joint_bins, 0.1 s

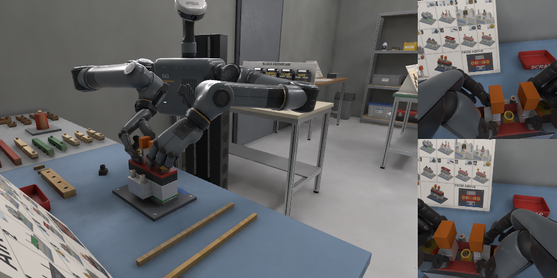R joints 84 27 -68 92 -132 80 -58, 548 156 109, 17 50 -85, 88 -47 -11, 8, tips 18 30 123, 25 63 124, 6 45 64, -14 42 56. L joints 27 79 -24 119 84 -53 50, 568 224 110, -10 -51 -86, -100 5 9, 8, tips 16 -29 123, 25 -62 124, 6 -45 63, -14 -43 56. Torso joints 536. Base. Camera 1068 626 375, -85 -44 -30, -46 89 0

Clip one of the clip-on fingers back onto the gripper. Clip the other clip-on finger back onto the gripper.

129 129 129 129 129 129 128 0 128 128 128 128 128 128 128 128 128 128 128 128 129 129 129 128 130 127 128 0 128 128 128 128 128 128 128 128 128 128 128 128 128 128 128 128
